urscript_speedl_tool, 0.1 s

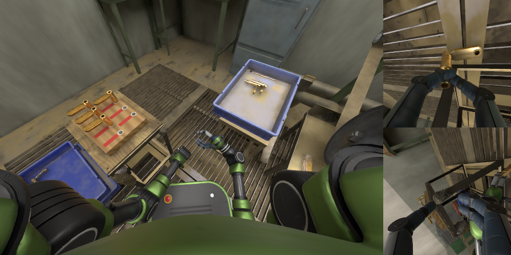R 42 677 352, -83 32 46, 9 89 -44, 40, tips 0 -29 146, 12 28 146, -12 28 146. L -121 985 334, -6 91 40, -80 20 -57, 0, tips 0 11 144, 12 7 140, -12 -15 146. Base. Head -4 58. Camera 1139, 0 85 53, 100 0 0

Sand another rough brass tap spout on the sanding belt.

speedl(in_tool([0.000, 0.000, 0.000, 0.00, 0.00, 0.00]), a=5) # right
rq_move(173) # right
set_thumb([0.000, 0.000, 0.000]) # right
set_index([0.000, 0.000, 0.000]) # right
set_middle([0.000, 0.000, 0.000]) # right
speedl(in_tool([0.000, 0.000, 0.000, 0.00, 0.00, 0.00]), a=5) # left
rq_move(255) # left
set_thumb([0.000, 0.000, 0.000]) # left
set_index([0.000, 0.000, 0.000]) # left
set_middle([0.000, 0.000, 0.000]) # left
set_base([0.000, 0.000, 0.00])
set_head([0.00, 0.00])
